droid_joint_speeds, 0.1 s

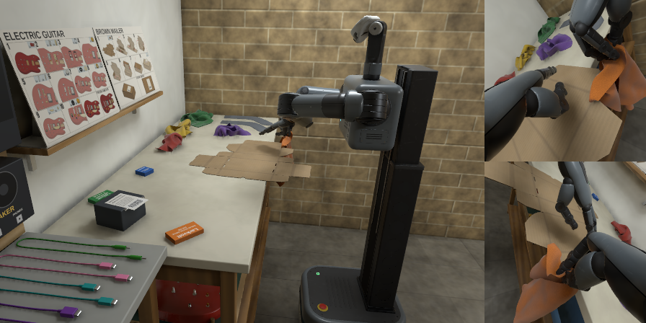R joints -47 60 39 125 98 -66 -46, 333 -456 900, -1 0 -100, 73 68 0, 0, tips 9 43 122, 23 46 123, 6 55 127, -13 47 121. L joints 91 -3 -95 89 42 -62 90, 381 -326 894, 3 -3 -100, -77 63 -4, 50, tips 35 -81 91, 33 -144 95, 6 -153 101, -22 -146 95. Torso joints 645. Base. Camera 400 1431 1465, 9 -93 -37, -99 -10 2

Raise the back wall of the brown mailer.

[-0.01, -0.02, 0.02, 0.00, 0.01, -0.01, -0.02, 1.00, 0.000, 0.000, 0.000, 0.000, 0.000, 0.000, 0.000, 0.000, 0.000, 0.000, 0.000, 0.000, 0.00, 0.00, 0.00, 0.00, 0.00, 0.00, 0.00, 0.47, 0.000, 0.000, 0.000, 0.000, 0.000, 0.000, 0.000, 0.000, 0.000, 0.000, 0.000, 0.000, 0.000, 0.000, 0.000, 0.00]
